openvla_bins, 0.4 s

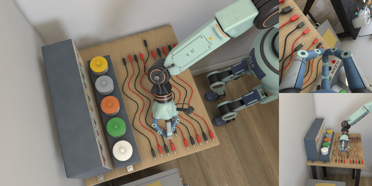R 104 153 921, 14 88 45, -80 37 -48, 3, tips 0 -12 144, 8 4 142, -8 4 142. Camera 1026, -2 -33 -94

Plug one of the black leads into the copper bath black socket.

94 149 155 130 129 127 15 128 126 130 132 130 130 124 130 130
